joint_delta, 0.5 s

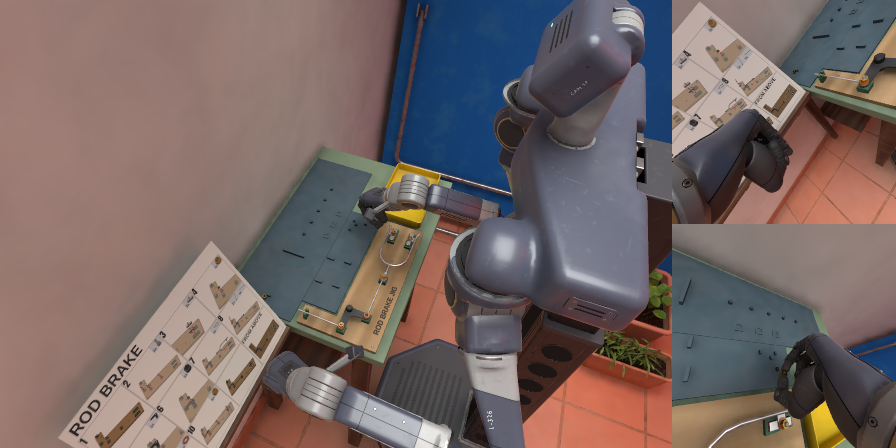R joints 27 -14 -48 118 -38 -81 45, 375 -155 49, 2 -1 -100, 86 -52 2, 0, tips 17 35 106, 19 56 108, 6 44 64, -10 41 57, -21 41 52. L joints -66 -50 76 111 66 -60 -29, 361 338 66, -1 0 -100, -90 43 1, 0, tips 21 -44 80, 18 -47 124, 6 -44 74, -10 -40 66, -22 -39 60. Torso joints 658. Base. Camera 138 635 1005, 26 -59 -76, -92 -39 0

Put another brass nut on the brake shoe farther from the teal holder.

R305244864651820758029500t501504498i500496498m500501499r500501499l500501499 L498500501500500500501500t500500500i500499500m500500500r500500500l500500500 B500500500
